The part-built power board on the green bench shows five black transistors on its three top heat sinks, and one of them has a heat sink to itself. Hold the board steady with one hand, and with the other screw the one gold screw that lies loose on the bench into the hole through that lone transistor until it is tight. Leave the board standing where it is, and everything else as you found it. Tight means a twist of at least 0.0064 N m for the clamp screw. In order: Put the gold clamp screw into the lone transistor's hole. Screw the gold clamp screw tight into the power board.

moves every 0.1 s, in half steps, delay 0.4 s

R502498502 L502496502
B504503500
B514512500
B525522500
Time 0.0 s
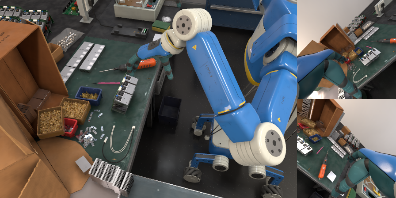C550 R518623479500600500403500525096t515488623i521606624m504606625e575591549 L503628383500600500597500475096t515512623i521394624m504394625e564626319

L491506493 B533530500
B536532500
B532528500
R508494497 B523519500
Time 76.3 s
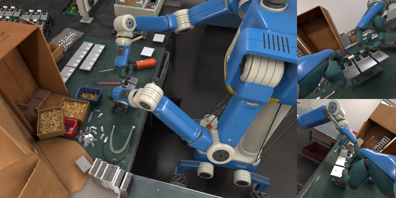C550 R479682433518597483459491409000t518537606i519553608m507544568e543662506 L473687406490592539594522473056t516485624i522414625m504413625e564696356

hold
hold
R500500502
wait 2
Rt500501499i500499500
Rt500499500i500499500
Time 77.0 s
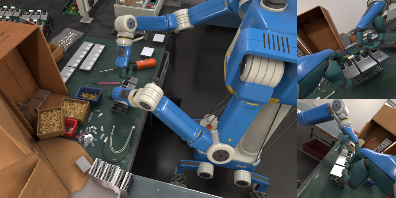C550 R479682433514598485462492408000t518537606i519553608m507544568e542662507 L473688406490592539594522473056t516485624i522414625m504413625e563696356

Rt500498500i500502500
Rt500495500i500505500
Rt500497500
Rt500499500i499504500
hold
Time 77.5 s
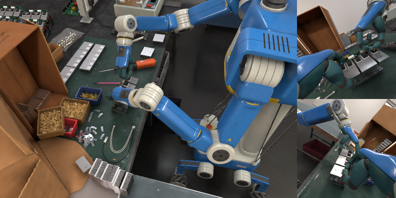C550 R479682433514598485462492408000t518536606i519553608m507544568e542662507 L473688406490592539594522473056t516485624i522414625m504413625e563696356

Ri499502500
R498500500
Ri500502501
hold
hold
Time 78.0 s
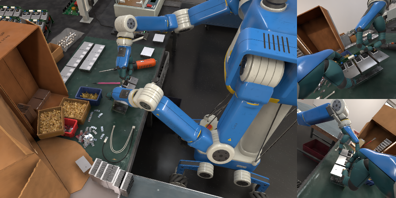C550 R479682433514598485462492408001t518534606i519557607m507544568e542662507 L473687406490592539594522474056t516485624i522414625m504413625e563696356

R502500502503496508500
R502500500505492516500
R504500500510488521500
R504500500512486525500
R504498500512484529500
R504498500510484529500i499501500m500500503
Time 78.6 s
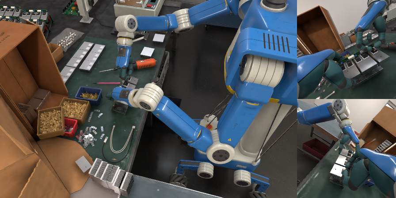C550 R478682433510599487464491407002t518534606i519559608m507544568e543662507 L473688406490592539594522474056t516485624i522414625m504413625e563696356

R506498501510484529500m500500505
R506498501512486527500i500501500
R504500500510488521500
R502500500507490515500m499500502
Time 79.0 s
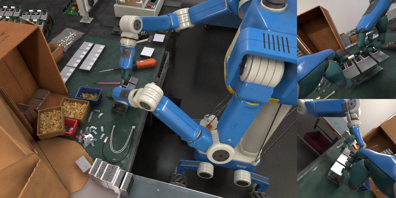C550 R478683433492600496476494403002t518534606i519559608m507544568e543662509 L473688406490592539594522473056t516485624i522414625m504413625e563696356

hold
R502498502500498504500
hold
Lt504464489i498526496m501514498
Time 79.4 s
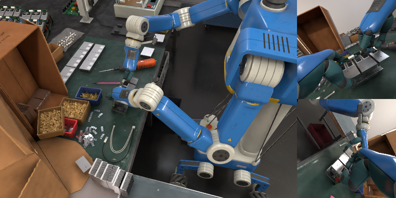C550 R478683433475597502486498401003t518534606i518560608m507544573e544662512 L473688406490592539594522473056t516485624i522414625m504413625e563696356

hold
R500498500
hold
hold
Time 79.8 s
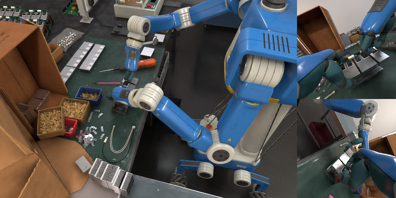C550 R479683433472596502488499401003t518534606i518560608m506543574e545663512 L473688406490592539594522473056t516485624i521414625m504413625e563696356

hold
R500500502
hold
R500500502500502500500
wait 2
Rt500504500i500495500
hold
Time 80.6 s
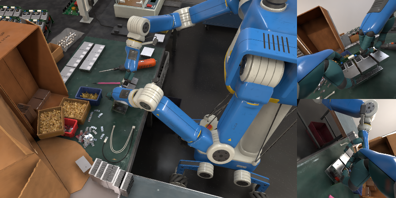C550 R478683433472596502488499401003t518534606i518560608m506543574e545663512 L473688406490592539594522473056t516485624i521414625m505413625e564696356

Ri501495500
Rt500502500i501495499
Ri501495499
Rt500502500i500500499
Rt500498499i500499499
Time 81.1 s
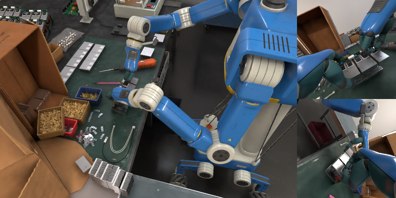C550 R478683433472596502487499401000t518537606i518557608m506543574e545663512 L473688406490592539594522473056t516485624i521414625m505413625e564696356

Rt500500499i500497499m500500498
Ri500497499m500500497
Ri500497499m500500497
Rt500502500m500500497
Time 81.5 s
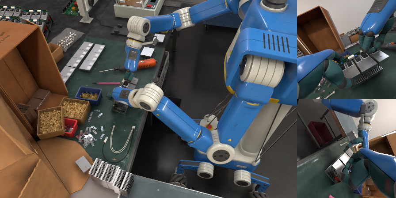C550 R478683433472596502487499401000t518538606i519554608m506543574e545663512 L473688406490592539594522473056t516485624i521414625m505413625e564696356

Rm500500497
Rm500500497
Rt500501499m500500497 Lt503465490
Rm500501498
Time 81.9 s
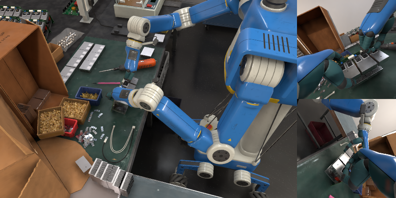C550 R478683433472596502487499401000t518538606i519553608m506543571e545663512 L473688406490592539594522473056t516485624i521414625m505413625e564696356

hold
hold
hold
hold
hold
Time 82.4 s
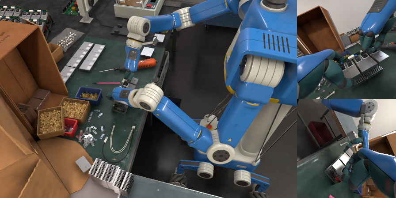C550 R478683433472596502487499401000t518538606i519553608m506544566e545663512 L473688406490592539594522473056t516485624i521414625m505413625e564696356

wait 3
Ri500500499m500500501
Rt500497500i500505500m500500502
Rt499497500i501505500m500500503
Rt496497500i504503500m500500503
R500498500t493499500i506499500m500500503
Rt492502500i506497500
Rt495503500i503496500m500500502
Rt499504500i500496500
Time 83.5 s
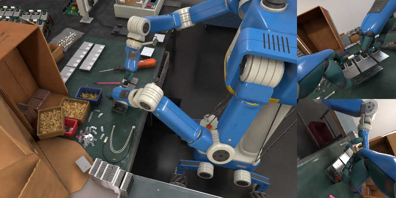C550 R478683433472596503487499401000t517536605i519557607m506544568e545663512 L473688406490592539594522473056t516485624i521414625m505413625e564696356

Rt504505499i498494499
Rt505506499i496494498
Rt505504500i497496499m500500501
Rt503502500
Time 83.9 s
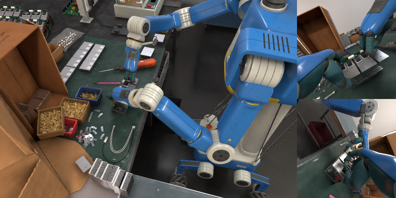C550 R478683433472596502487499401000t509537605i526555607m506544571e545663512 L473688406490592539594522473056t516485624i521414625m505413625e564696356

Ri498498499
Rt504501498i498498498
Rt505501498i498498498
Rt505502498i498498498
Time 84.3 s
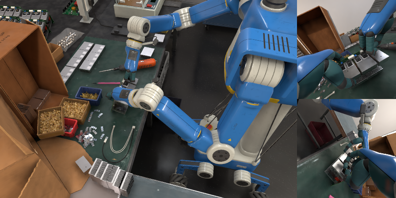C550 R478683433472596502487499401000t512541606i524551608m506544572e545663512 L473688406490592539594522473056t516485624i521414625m505413625e564696356

Rt505502498
hold
Rt504503498 Lt502465490i500526496
Rt503498500i499501500
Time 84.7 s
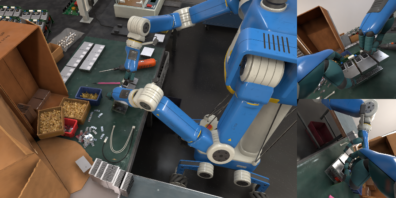C550 R478683433472596502487499401000t515539606i522552608m506544573e545663512 L473688406490592539594522473056t516485624i521414625m505413625e564696356

Rt502496500i498504501
Ri499505501
Rt498497500i501503500
Rt494499500i505501500m500500501
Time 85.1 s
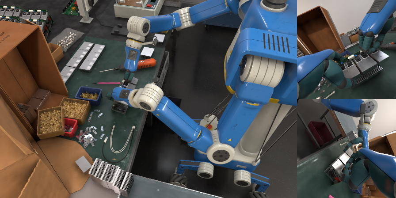C550 R478683433472596502487499401000t517539606i520553607m506544573e545663512 L473688406490592539594522473056t516485624i521414625m505413625e564696356

Rt491502500i507498500
Rt492503500i506497500
Rt497504500i502496500
Rt502505500i499495499
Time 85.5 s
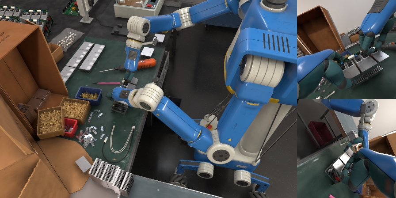C550 R478683433472596503487499401001t518535606i520558608m506544573e545663512 L473688406490592539594522474056t516485624i522414625m505413625e564696356

Rt504506499i496494498
Rt505504499
hold
hold
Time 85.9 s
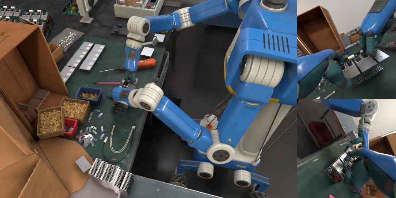C550 R478683433472596502487499401000t510538606i526554608m506544574e545663512 L473688406490592539594522474056t516485624i522414625m505413625e564696356

Rt504501499i498498499
hold
Rt505502498i497498498
hold
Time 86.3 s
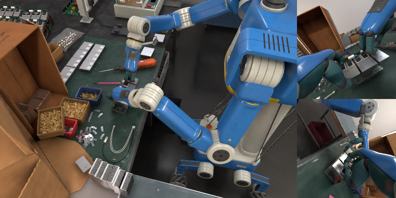C550 R478683433472596502487499401000t512541606i523551607m506544574e545663512 L473688406490592539594522474056t516485624i522414625m505413625e564696356

Rt505502498i498497498
hold
hold
Rt502500499i500500499
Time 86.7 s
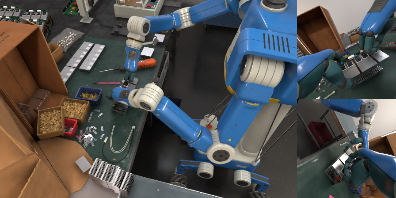C550 R478683433472596502487499401000t515540606i521553608m506544574e545663512 L473688406490592539594522474056t516485624i522414625m505413625e564696356

Rt502497499i500504500
Rt502496500i499505501
hold
Rt499498500
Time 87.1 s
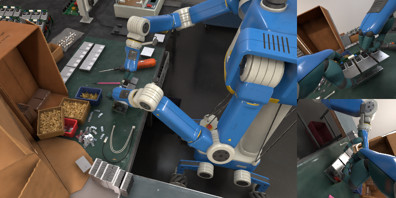C550 R478683433472596502487499401000t518539606i519553607m506544574e545662512 L473688406490592539594522474056t516485624i522414625m505413625e564696356

Ri500501500
Rt498499500i501500500
Rt500500501i500501500
Rt500500501
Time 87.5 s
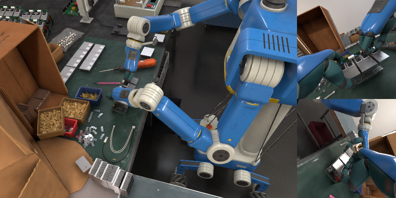C550 R478683433472596502487499401001t519535606i518558608m506544574e545663512 L473688406490592539594522474056t516485624i522414625m505413625e564696356

Ri499502500m500499500
Rt499502500i500497500
Rt499505500i500495500
Ri501495500
Ri501495499
Rt500497500i500499499
Rt501499499i500498499m500500499
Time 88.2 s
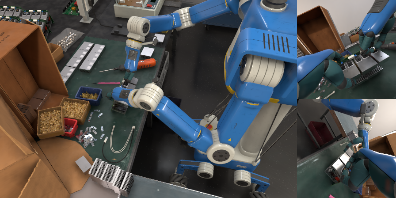C550 R478683433472596502487499401000t518536606i518558608m506544574e545663512 L473688406490592539594522474056t516485624i522414625m505413625e564696356

Rm500500497
Rt501502499i501497499m500500497
Rm500500497
Rm500500497
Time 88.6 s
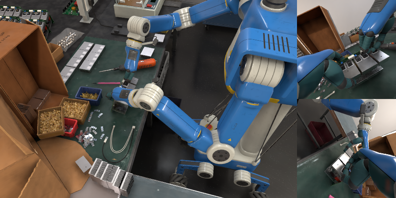C550 R478683433472596502487499401000t517537606i519554608m506543574e545663512 L473688406490592539594522474056t516485624i522414625m505413625e564696356

Ri500497499m500500497
Rm500500497
Rm500501498
Rt500502499
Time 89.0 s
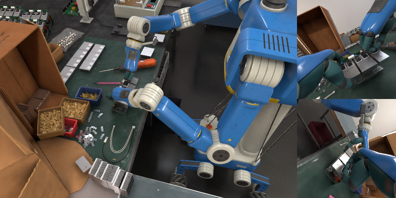C550 R478683433472596502487499401000t518538606i520553608m506543570e545663512 L473688406490592539594522474056t516485624i522414625m505413625e564696356

hold
hold
hold
hold
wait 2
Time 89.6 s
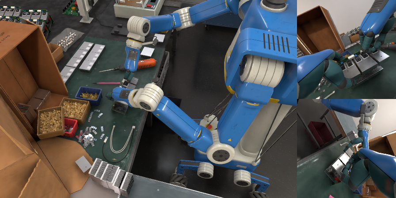C550 R478683433472596502487499401000t518537606i519553608m506544566e545663512 L473688406490592539594522474056t516485624i522414625m505413625e564696356

Ri500498499m500500501
Rt500498500i500503500m500500502
Rt500497500i501505500m500500503
Rt498497500i503504500m500500503
Rt495499500i505501500 Lt503464490m499514498
Rt493501500i506498500m500500502
Rt494501500i505497500m500500502
Rt497503500i501496500
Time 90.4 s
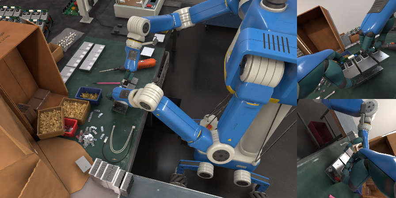C550 R478683433472596503487499401000t518536606i520557608m506544569e545663512 L473688406490592539594522474056t516485624i522414625m505413625e564696356

Rt502505499i498495499m500500501
Rt504506499i496494498m500500501
Rt505504500
hold
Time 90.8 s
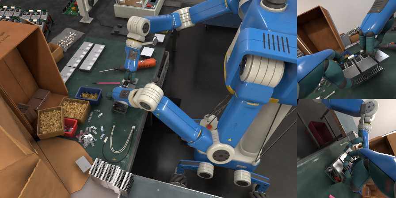C550 R478683433472596502487499401000t511536605i526555608m506544572e545663512 L473688406490592539594522474056t516485624i522414625m504413625e564696356

Rt503502499i498497499
Rt503502499m500500501
Ri497498498
Rt504502498
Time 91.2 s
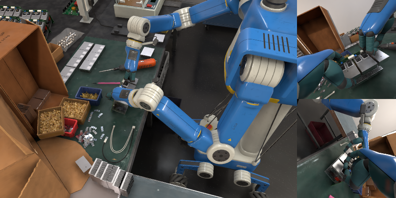C550 R478683433472596502487499401000t514540606i524551607m506544573e545663512 L473688406490592539594522473056t516485624i522414625m504413625e564696356

Rt504502498
Rt504503498i499497498
Rt504503498
Rt502499500i499500500
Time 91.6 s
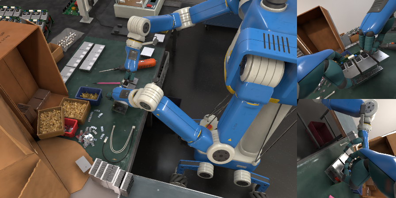C550 R478683433472596502487499401000t515539606i521552608m506544573e545663512 L473688406490592539594522473056t516485624i522414625m504413625e564696356

Rt502497499i499503500
Rt502496499i499505500
Rt499497500i500504500
Rt495499500i503501500
